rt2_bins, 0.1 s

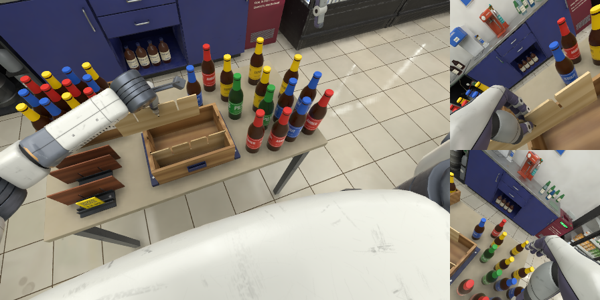R 489 -330 522, 0 0 -100, 100 0 0, 96, tips 15 -12 123, 21 106 124, 4 106 125, -13 107 122, -28 104 102. L 607 32 224, 5 0 -100, -100 -1 -5, 0, tips 15 -40 124, 23 -54 125, 6 -54 125, -10 -42 56, -22 -41 51. Base. Head -20 61. Camera 112 -23 745, 46 -17 -87, -35 -94 0

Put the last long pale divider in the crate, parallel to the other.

0 128 128 128 128 128 128 0 128 128 128 128 128 128 128 128 128 128 128 128 128 128 128 126 115 126 128 127 128 255 128 128 128 128 128 128 128 128 128 128 128 128 128 128 128 128 128 128 128 128
